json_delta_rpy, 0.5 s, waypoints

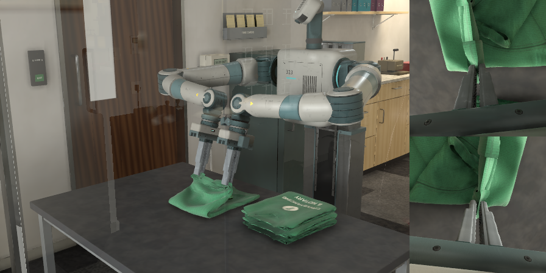R 619 -66 96, 31 0 -95, 95 0 31, 7. L 621 76 95, 31 0 -95, -95 0 -31, 6. Base. Camera 1669 1144 610, -65 -73 -23, -74 67 -2

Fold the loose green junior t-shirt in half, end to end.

{"right": {"position": {"x": -34.7, "y": 0.5, "z": -20.4}, "rotation": {"roll": 0.0, "pitch": -3.6, "yaw": 0.0}, "grip": 0.04}, "left": {"position": {"x": -33.6, "y": 1.0, "z": -20.3}, "rotation": {"roll": 0.0, "pitch": -3.4, "yaw": 0.0}, "grip": 0.06}, "base": {"forward": -0.1, "left": 0.0, "turn_left": 0.0}}
